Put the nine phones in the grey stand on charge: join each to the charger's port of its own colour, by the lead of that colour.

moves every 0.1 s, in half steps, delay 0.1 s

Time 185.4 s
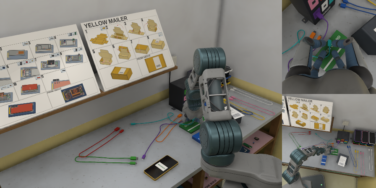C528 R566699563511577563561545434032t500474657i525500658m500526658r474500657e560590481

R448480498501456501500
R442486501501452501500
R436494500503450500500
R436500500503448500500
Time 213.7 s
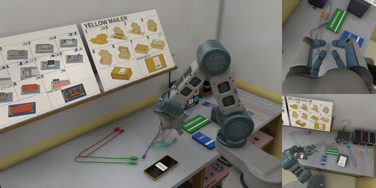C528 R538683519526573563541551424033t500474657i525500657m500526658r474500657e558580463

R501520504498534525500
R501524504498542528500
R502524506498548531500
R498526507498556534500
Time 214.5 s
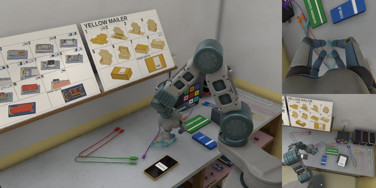C528 R538694522528587541455549425032t500474657i525500657m500526658r474500657e557582472

R493526519500586540500
R494524524500590540500
R494520529500594540500
R494518532499598538500
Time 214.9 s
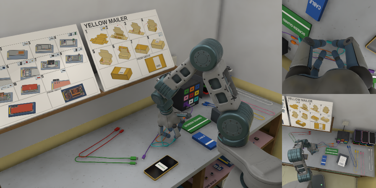C528 R536700526523594524409529472032t500474657i525500657m500526658r474500657e556584479

R496516538499600535500
R499512541498602534500
R500508543497602532500
R503504548494600529500
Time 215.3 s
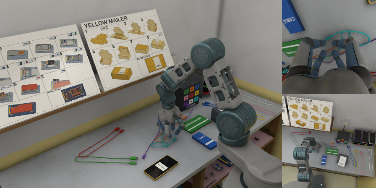C528 R535703533511599510410505544032t500474657i525500657m500526658r474500657e560586488

R507500550493598528500
R511498552491596526500
R515496551491594524500
R519494552490590522500
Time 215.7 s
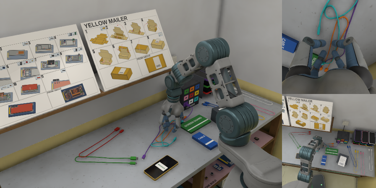C528 R536703544496600502462496592032t500474657i525500657m500526658r474500657e566588497

R521492551489584521500
R524490548487578519500
R524488543487572519500
R526488538488566516500
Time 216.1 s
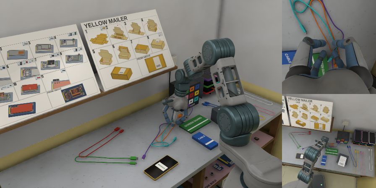C528 R541701555482598501522503597032t500474657i525500657m500526658r474500657e573590503

R527490537486560515500
R526490533488552513500
R524490527491544511500
R519492521492536509500
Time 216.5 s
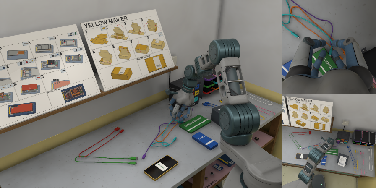C528 R546699562472596501559516579032t500474657i525500657m500526658r474500657e580591508

R515494516494530508500
R512496513495522507500
R508496509497512503500
R504498504499506501500
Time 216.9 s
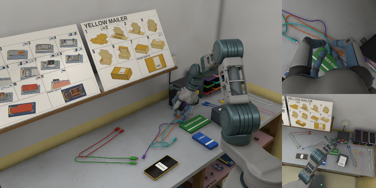C528 R549697565468595503573523565032t500474657i525500657m500526658r474500657e584592509

hold
hold
R499508496500492497500
R495518494500484497500
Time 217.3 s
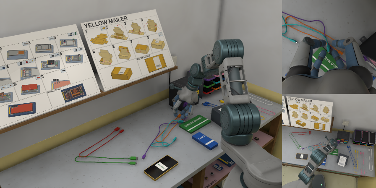C528 R549697566468595503573523564032t500474657i525500657m500526658r474500657e584592509

R492524494499482496500
R495526494500482494500
R496526496502488496500
R497524497500494500500
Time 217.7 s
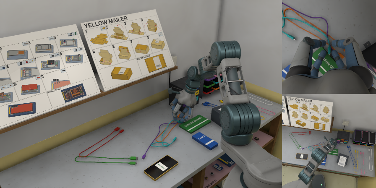C528 R548703564471596499565521573032t500474657i525500657m500526658r474500657e583594512

R500518500500498500500
R500514500
hold
Rr498500501
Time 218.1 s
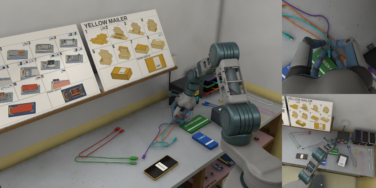C528 R548706564471596499564520574032t500474657i525500657m500526658r477500656e582596514

hold
Rr496500502
hold
Rr495500502
hold
Rr494500502
Rm500491500r499500501
Rm500491501r509500501
Rm500491500
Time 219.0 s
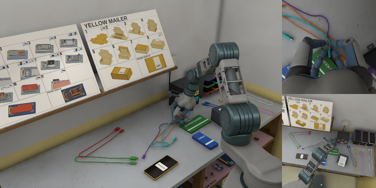C528 R548706564471596499564520574031t500474657i525500657m500525658r477500657e582596514

Rm500491499r508500500
Rm500489498
Rm500489498r505500499
Rm500488497
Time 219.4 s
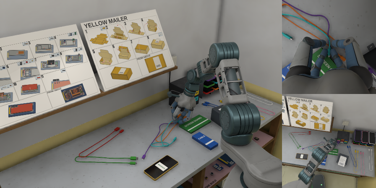C528 R548706564471596499564520574024t500474657i525500657m500518659r482500659e582596514

Rm500485495
Rm500481491r506500498
hold
hold
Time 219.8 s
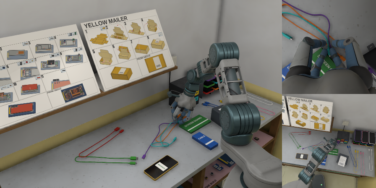C528 R548706564471596499564520574021t500474657i525500657m500514661r481500659e582596514

hold
R500490500
R500478500
R501472499
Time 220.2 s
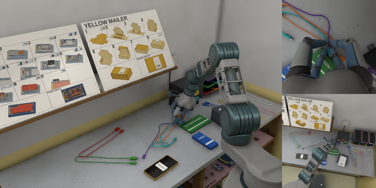C528 R548705564471596499564521574017t500474657i525500657m500510659r480500660e582596513

R501476499
Rm500512503
R499496501m500510502
Rm500509501
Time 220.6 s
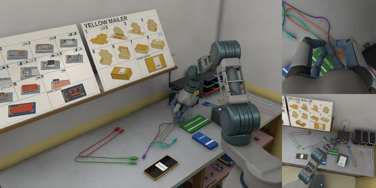C528 R548701564471596499564520574010t500474657i525500657m500504655r479500660e582594511

R500500500m500511501r506500498
Rr504500499
Rm500503501r504500500
Rm500495500
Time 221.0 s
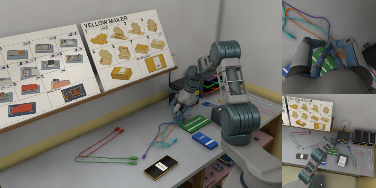C528 R548701564471596499564521574025t500474657i525500657m500518657r488500657e582594511

Rm500493500
Rm500494500
hold
Rt500502500i497500500m500500499r498500500
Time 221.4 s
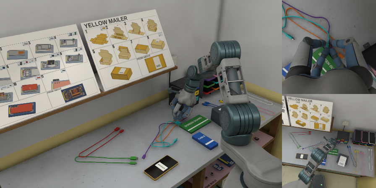C528 R548701564471596499564521574021t500474657i525500657m500514658r490500658e582594511

Rt500500501i501500500m500512499r484500499
Rt500499500i501500500
Rt500499500
hold
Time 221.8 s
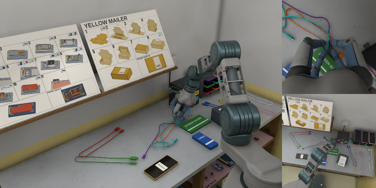C528 R548701564471596499564521574029t500474658i525500657m500523657r478500657e582594511

hold
hold
hold
R496504498500508500500
R493508495500516500500
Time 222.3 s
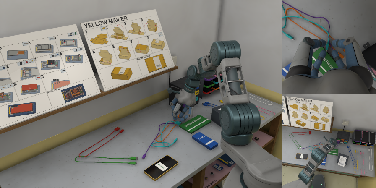C528 R548701564471596499565521573032t500474658i526500657m500526657r474500657e582594511

R491510492500520500500
R491510492500522500500
R492514494500516500500
R495518497500510500500
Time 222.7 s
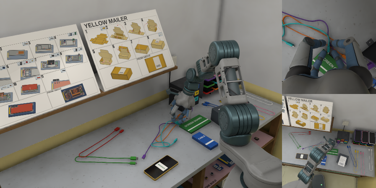C528 R546703563471596503575521563032t500474658i526500657m500526657r474500657e580593510

R500516500
R500512500
Rr500500501
hold
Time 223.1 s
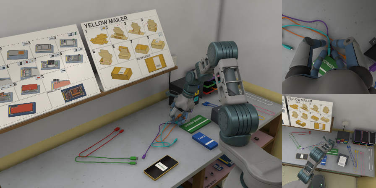C528 R546706563471596504577521561032t500474658i526500657m500526657r476500656e579594511

hold
Rr497500502
hold
Rr496500502
Rr495500502
hold
R500502500m500494500r504500500
Rr507500501
Rm500495500r509500500
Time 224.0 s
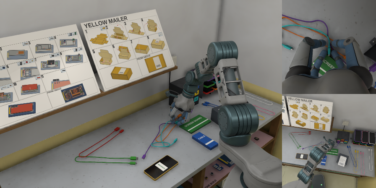C528 R546706563471596504577521561030t500474658i526500657m500523658r478500657e579594511

Rr505500500
Rr499500500
Rr496500500
Rm500499500r493500499
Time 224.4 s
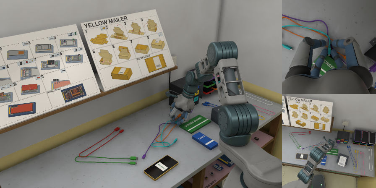C528 R546706563471596504576521561027t500474658i526500657m500520658r482500658e579594511

Rr496500499
Rr499500500
Rr502500500
hold
hold
